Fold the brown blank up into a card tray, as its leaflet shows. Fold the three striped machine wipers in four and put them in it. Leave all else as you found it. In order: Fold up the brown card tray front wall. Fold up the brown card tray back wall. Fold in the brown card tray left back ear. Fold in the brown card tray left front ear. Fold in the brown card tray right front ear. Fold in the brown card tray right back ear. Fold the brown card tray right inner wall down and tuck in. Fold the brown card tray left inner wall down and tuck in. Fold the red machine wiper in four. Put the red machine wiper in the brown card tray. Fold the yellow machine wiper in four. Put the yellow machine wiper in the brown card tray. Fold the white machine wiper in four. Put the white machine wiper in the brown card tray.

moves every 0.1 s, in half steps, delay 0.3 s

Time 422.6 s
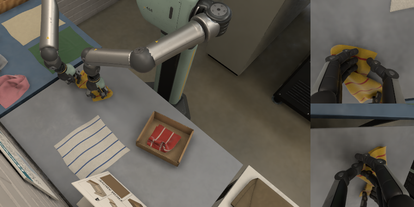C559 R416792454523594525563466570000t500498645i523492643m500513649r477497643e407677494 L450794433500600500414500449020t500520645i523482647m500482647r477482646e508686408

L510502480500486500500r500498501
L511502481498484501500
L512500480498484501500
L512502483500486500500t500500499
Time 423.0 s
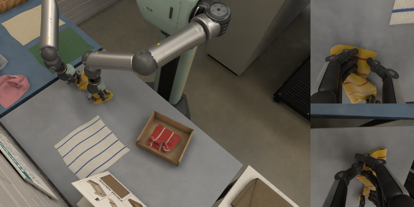C559 R416792454523594525563466570000t500498645i523492643m500513649r477497643e407677494 L451794429500600500419500442020t500520645i523482647m500482647r477482646e511686404

L512502483500486500500r500498501
L512502486500486500500
L511500489500488500500
L511500489497490500500
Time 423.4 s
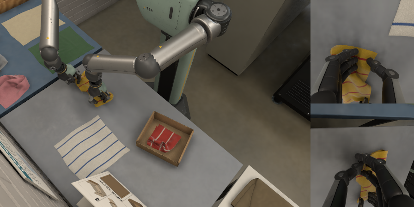C559 R416792454523594525563466570000t500498645i523492643m500513649r477497643e407677494 L452795425499600500426500432020t500520645i523482647m500482647r477482646e513687401

L511502491497492500500t500500501r500498501
hold
hold
R501498502
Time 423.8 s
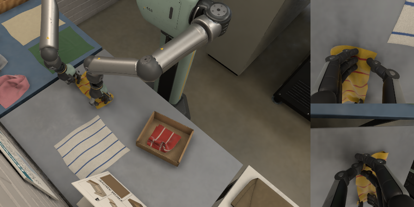C559 R416792454523594525563466570000t500498645i523492643m500513649r477497643e407677494 L454794423499600500432500426020t500520644i523482647m500482647r477482646e515687399

hold
Rt500512492i500502500m500485494r500502500
Rt500500497i500512503m500493496r500510502
Rt500487499i500517502m500502497r500519503
Rt500482500i500520503m500506498r500519503
Rt500481501i500519502m500507499r500514502
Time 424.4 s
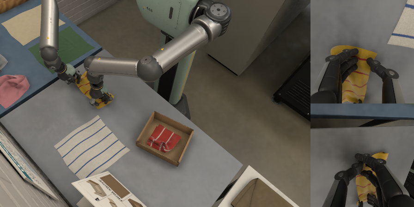C559 R416792454523594525563466570000t500498645i523493643m500514649r477498643e407677494 L454794423499600500433500425020t500520645i523482647m500482647r477482646e515687399

Rt500488501m500505500 Lr500498502
Rt500495500
Rt500499500r500502500
Ri500501500 Lr500498501
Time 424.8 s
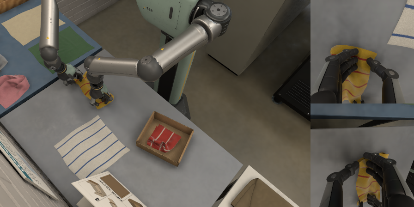C559 R416792455523594525563466570019t500481644i523514646m500518646r477517646e407677494 L454794423499600500433500425020t500520645i523482647m500482647r477482646e515687399

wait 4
R499496496497500505500 L504488499
R494494492492500509500 L504474499
R493490491487500510500 L501464502500494500500r500499500
R494486492487500510500 L501460504500488500500r500501499
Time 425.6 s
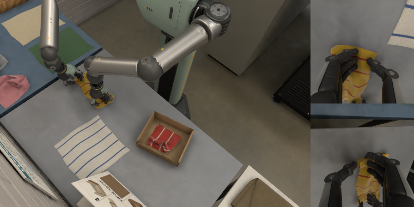C559 R416792455523594525563466570023t500479645i523519647m500519646r477519647e407677494 L454794423499600500433500425020t500520645i523482647m500482647r477482647e515687399

R497478492489500511500 L499460511500482500500
R497468492487502513500 L497460515500476500500
R498462494486500511500 L497468515500474500500
R495462494487500510500 L497476515500472500500e486486511
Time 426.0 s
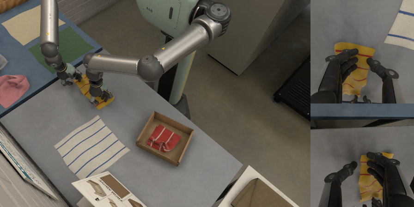C559 R414790452516597518565476572023t500479645i523519647m500519646r477519647e405675498 L454788423500600500437500423020t500520645i523482647m500482647r477481647e516684397

R491466492493502508500 L495480517500472500500e481478515
R489468489497502505500 L495482517500472500500e484476515
R487470487497502502500 L497484515500472500500e484480515
R485470484497504502500 L497484515500470500500e490488513
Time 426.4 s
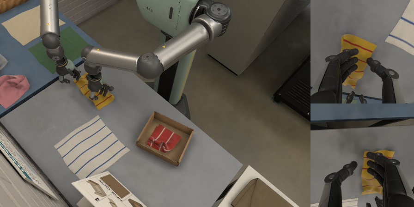C559 R413783450508599509566488574023t500479645i523519647m500519646r477519647e403670506 L453781426500600500453500412020t500520645i523482647m500482647r477482647e515681398

R482474484498504504500 L498486517500470500500e493500511
R481474482497502505500 L496488518500470500500e493494513
R478476482497502502500 L495490517500472500500e488486517
R475476484497504502500 L497490515500474500500e488490514
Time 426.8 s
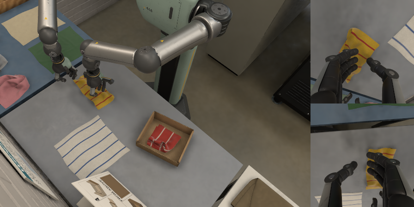C559 R409777448505600506568492573023t500479645i523519647m500519646r477519647e403667507 L451778429500600500473500404020t500520645i523482647m500482647r477482647e512676401

R474480483 L497490515500474500500
R475482481497502502500 L500492516500474500500
R475484479495502504500 L500494516500476503500e493498508
R475486481498502504500 L498496514500478503500e493490511
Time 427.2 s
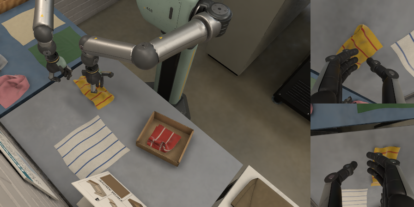C559 R404772444503600503570495571023t500479645i523519647m500519646r477519647e404665506 L450776433501600500494500400020t500520645i523482647m500482647r477482647e510674403

R476488483498502504500 L498496514500478500500e488496514
R479492483 L500498510500482500500e490500510
R488496491498502501500 L502500506500490500500
hold
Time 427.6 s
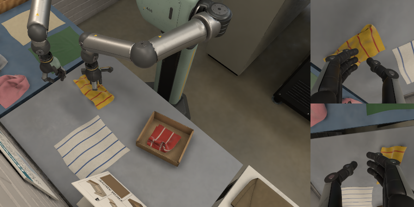C559 R397769439501600502571498570023t500479645i523519647m500519646r477519647e404663504 L449775436500600500512500401020t500520645i523482647m500482647r477482647e509674405

L503498500
hold
hold
hold
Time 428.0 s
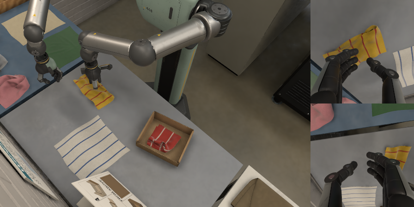C559 R394768437500600500572499569023t500479645i523519647m500519646r477519647e405663502 L449775437500600500521500402020t500520645i523482647m500482647r477482647e508673406

L501498504500494500500t500503500i500497500m500497500r500497500
L498500507500486500500t500506500i500493500m500493500r500494500
L495502509500482500500t500510500i500490500m500490500r500490500
L496504511501480502500t500511500i500489500m500489500r500489500
L494506512501478502500
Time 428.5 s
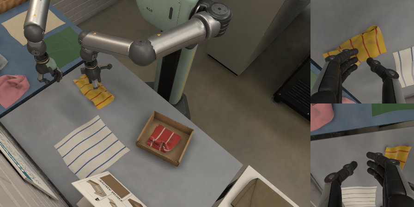C559 R394768437500600500572500569023t500479645i523519647m500519646r477519647e405663502 L448775438500600500524500403022t500521645i523481647m500481647r477481647e508674406

L493506511498478501500
L493508511498476501500
L495512509500476500500
L495514509500478500500
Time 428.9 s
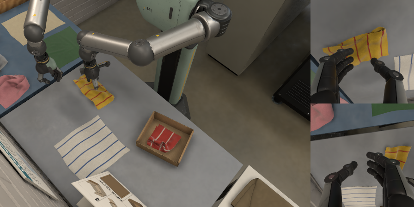C559 R394768437500600500572500569023t500479645i523519647m500519646r477519647e405663503 L446776440500600500539500408044t500531645i523470647m500470647r477470647e507676408

L495516509501478502500
L495520509501478502500
L496522508500478500500
L498524507498482501500
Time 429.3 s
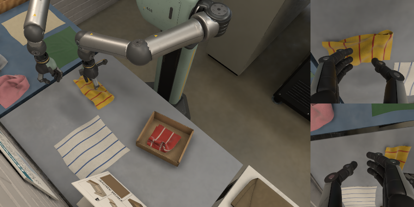C559 R394768437500600500572500569023t500479645i523519647m500519646r477519647e405663502 L444779442500600500554500416046t500533645i523469647m500469647r477469647e505679411

L498524507498484501500
L500514503
hold
hold
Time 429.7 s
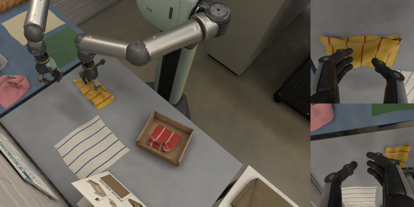C559 R394768437500600500572500569023t500479645i523519647m500519646r477519647e405663502 L443784444500600500566500425046t500533645i523469647m500469647r477469647e504684414

hold
L503506495
L503516490
L503522490500502500500
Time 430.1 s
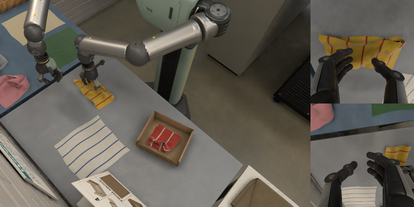C559 R394768437500600500572500569023t500479645i523519647m500519646r477519647e405663502 L442786444500600500568500427046t500533645i523469647m500469647r477469647e504686415

L502522496
L502522499
L503520500501500502500
hold
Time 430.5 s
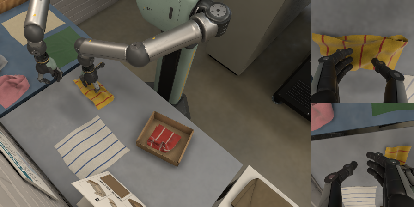C559 R394768437500600500572500569023t500479645i523519647m500519646r477519647e405663502 L442790442500600500568500426046t500533645i523469647m500469647r477469647e504687415

L504502499
hold
hold
hold
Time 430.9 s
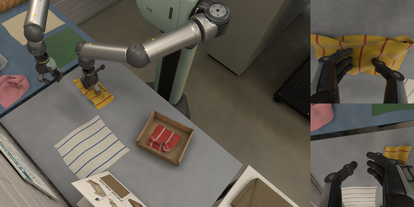C559 R394768437500600500572500569023t500479645i523519647m500519646r477519647e405663502 L442793442500600500567501426046t500533645i523469647m500469647r477469647e504690416

hold
L503500500
L503504500
L503504500
L503504500
L504504499
L504504499
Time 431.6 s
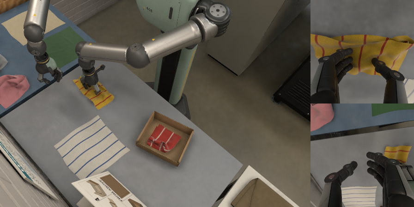C559 R394768437500600500572500569023t500479645i523519647m500519646r477519647e405663502 L442794442500600500567501426046t500533645i523469647m500469647r477469647e504690416

Lt500501500r500499500
hold
Lt500501499
Lm500499500
L504504499
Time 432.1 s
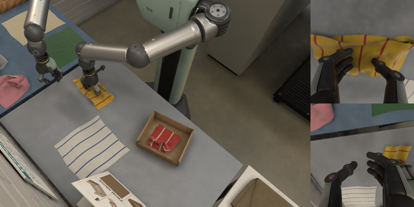C559 R394768437500600500572500569023t500479645i523519647m500519646r477519647e405663502 L442794442499600500567501426046t500533645i523469647m500469647r477469646e504691417

Lt500501500
Lt500500501i500502500m500501500r500501501
Lt500496501i500505500m500505500r500504501
L504504499
Lt500495500i500505500m500505500r500505500
Lt500495500i500505500m500505500r500505500
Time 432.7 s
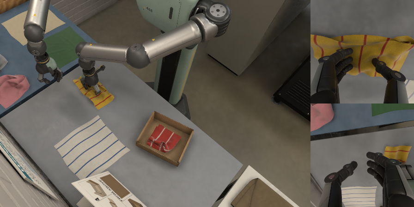C559 R394768437500600500572500569023t500479645i523519647m500519646r477519647e405663502 L442794442499600500567501426046t500533644i523469647m500469646r477469646e504691416

Lt500495500i500505500m500505500r500505500
Lt500495500i500505500m500505500r500505500
Lt500495500i500505500m500505500r500505500
Lt500495500i500505500m500504500r500505500
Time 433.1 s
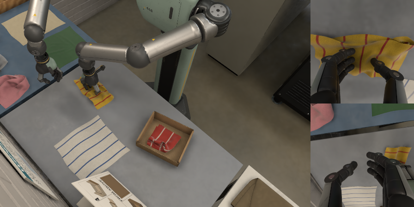C559 R394768437500600500572500569023t500479645i523519647m500519646r477519647e405663502 L442794442499600500567501426037t500529645i523475647m500475646r477474647e504691417

Lt500495500i500505500m500504500r500505500
Lt500495500i500505500m500504500r500505500
L504502502t500495500i500505500m500504500r500505500
Li500505500m500504500r500505500
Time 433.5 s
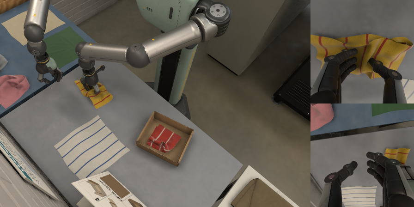C559 R394768437500600500572500569023t500479645i523519647m500519646r477519647e405663502 L442794442500600500567500426027t500525645i523481647m500480646r477480646e504691417

L503504500t500496500i500506500m500504500r500505500
Lt500496500i500506499m500504500r500505500
Lt500496500i500506499m500504500r500504500
Lt500496500i500505500m500504500r500505500
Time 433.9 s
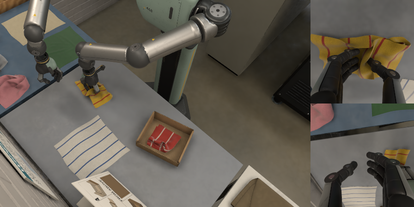C559 R394768437500600500572500569023t500479645i523519647m500519646r477519647e405663502 L442794442500600500567500426019t500521645i523486647m500485646r477485646e504691417

Lt500496500i500504500m500504500
Lt500496500i500504500m500504500r500505500
Lt500496500i500505500m500504500r500505500
Lt500496500i500505500m500504500r500505500
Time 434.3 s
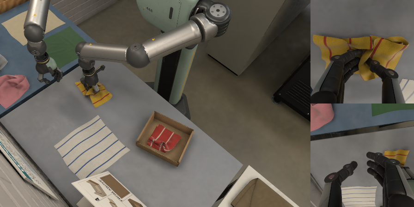C559 R394768437500600500572500569023t500479645i523519647m500519646r477519647e405663502 L442794442500600500567500426011t500517644i523492647m500489646r477490646e504691417

Lt500496500i500505500m500505500r500505500
Lt500501500m500505500r500505500
L504506499t500501500m500506500r500505500
Lm500506500
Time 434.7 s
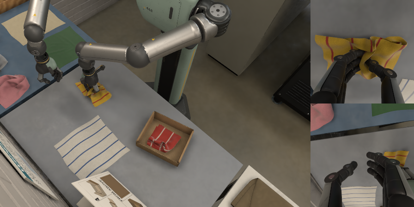C559 R394768437500600500572500569023t500479645i523519647m500519646r477519647e405663502 L442794442499600500567500426005t500515645i523496647m500492647r477494647e504691417

L503498500t500495499i500502499m500503499r500502499
L506492498t500488496i500505498m500505497r500504498
L506488498t500482493i500508496m500508495r500507496
R503496500 L506478498500500500500i500508496
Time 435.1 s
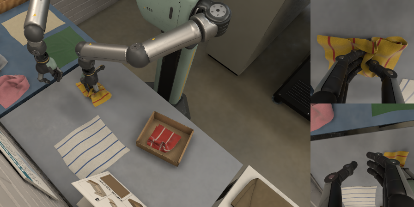C559 R394768437500600500572500569023t500479645i523519647m500519646r477519647e405663502 L442794442499600500567501426003t500516645i523499647m500495648r477498647e504691417

L506470501t500484493r500506497
L503468500m500511495
L503468500
L503472500
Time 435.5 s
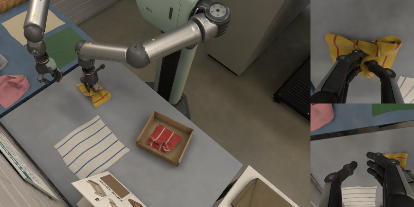C559 R394768437500600500572500569023t500479645i523519647m500519646r477519647e405663502 L442792442500600500567500426002t500513645i523502645m500494647r477501645e505689416

L504476499
hold
hold
hold
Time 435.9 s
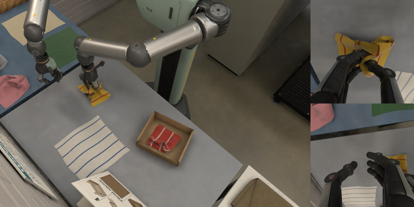C559 R394768437500600500572500569023t500479645i523519647m500519646r477519647e405663502 L442785442500600500567501426002t500513645i523503645m500493647r477501645e505686414

hold
L501482502499502498500
L501464502e492470506
L501454502500500500500e497454500
L501452502e497456500
